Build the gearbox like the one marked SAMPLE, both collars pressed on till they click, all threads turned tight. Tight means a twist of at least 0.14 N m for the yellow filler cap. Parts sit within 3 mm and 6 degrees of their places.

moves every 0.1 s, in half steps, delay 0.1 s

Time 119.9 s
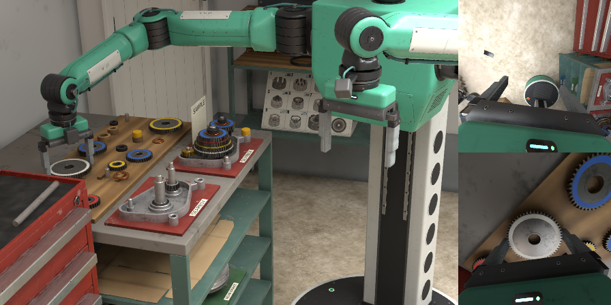C525 R389715685500600500578500563110e440643763 L550646544500600500418500557110e638606571

R502496501500500500460
R502496501500500500490
R502494501500500500490
R503480500500500500490e498490493
R508462496
R531446478
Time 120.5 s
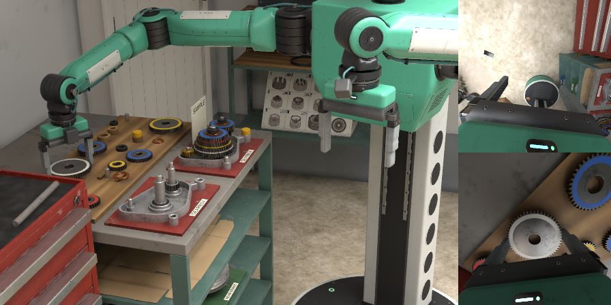C525 R389715686500600500578500563108e440643763 L549646543500600500418500557110e638606571

R556438459500498500500
R572444444
R581456438500498500500
R582464437500496500500
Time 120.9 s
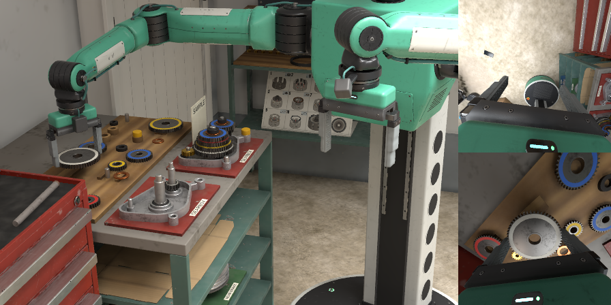C525 R396705679500600500577500564108e440640762 L550646544500600500418500557110e638606571

R582466437e493488462
R584466438499498502500e493484460
R585464436499498502500
R585464436500498500500
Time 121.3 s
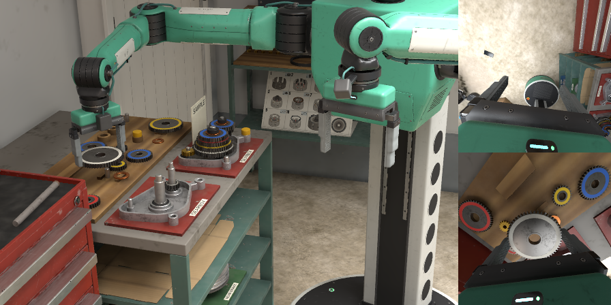C525 R416698664500600500576500565108e438638756 L550647543500600500418500557110e638606571

R584466438500496500500
R584470438
R584474438498498499500e497486430
R580480440498498499500e499486434
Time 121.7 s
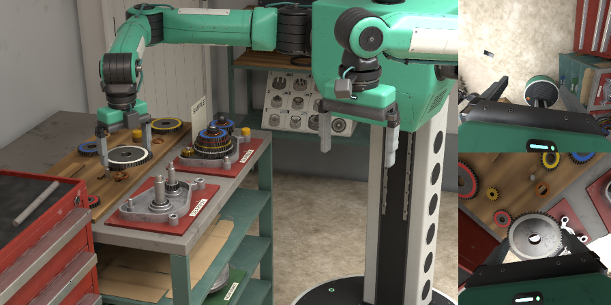C525 R432693652499600500574500567108e437636744 L550646543500600500418500557110e638606572

R578486443e501492436
R561498456500498500500e502498444
R542510471
R521512486
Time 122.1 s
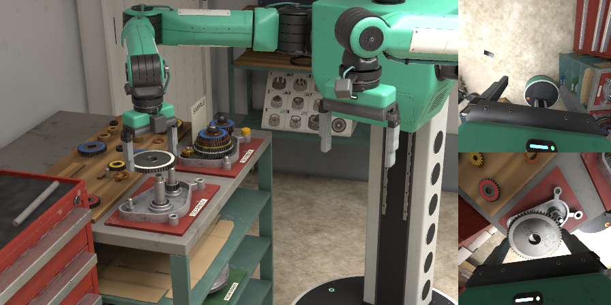C525 R450691638500600500573500568108e437634731 L550646543500600500418500557110e638606572

R508508496
R502502504
hold
R502494501
